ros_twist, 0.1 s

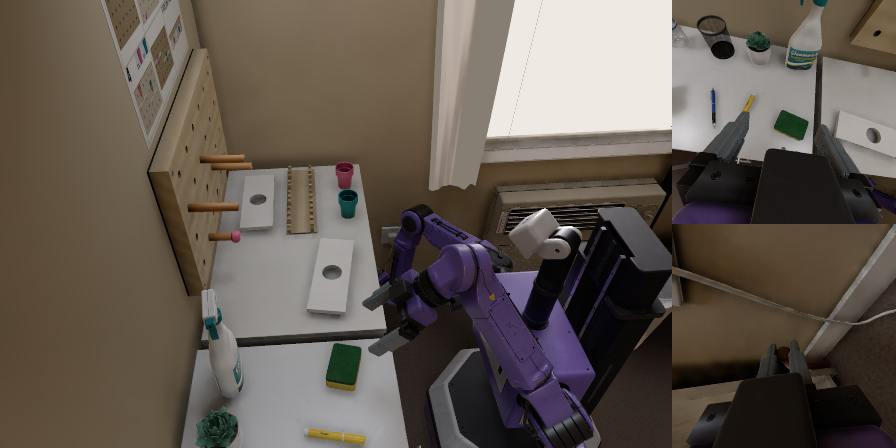R 352 -613 207, 19 -89 -42, -52 27 -81, 18. L 491 185 953, 71 0 -71, 0 -100 0, 94. Base. Camera 586 750 1723, -4 -74 -67, -100 6 -2

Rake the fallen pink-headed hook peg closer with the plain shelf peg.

right_twist: {linear: {x: 0.038, y: -0.037, z: -0.005}, angular: {x: 0.00, y: 0.00, z: 0.26}}
right_gripper: {position: 0.000}
left_twist: {linear: {x: 0.000, y: 0.000, z: 0.000}, angular: {x: 0.00, y: 0.00, z: 0.00}}
left_gripper: {position: 0.094}
cmd_vel: {linear: {x: 0.000, y: 0.000}, angular: {z: 0.00}}
